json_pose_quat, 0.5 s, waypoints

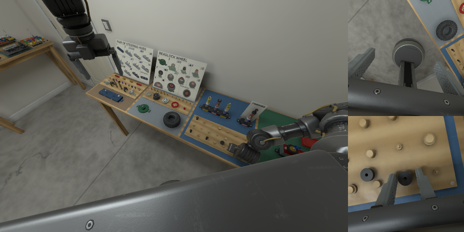R 286 -425 21, 34 -28 -90, -64 -77 0, 35. L 549 168 460, 0 0 -100, 0 -100 0, 110. Base. Camera 121 -16 724, 57 -11 -81, -20 -98 0
{"right": {"position": [0.286, -0.425, 0.021], "rotation": [0.077, 0.917, -0.329, 0.210], "gripper": 0.035}, "left": {"position": [0.549, 0.168, 0.460], "rotation": [0.000, -1.000, 0.000, 0.001], "gripper": 0.110}, "base": [0.000, 0.000, 0.000]}

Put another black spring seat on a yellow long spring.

{"right": {"position": [0.286, -0.423, 0.021], "rotation": [0.072, 0.918, -0.329, 0.209], "gripper": 0.019}, "left": {"position": [0.550, 0.168, 0.460]}}
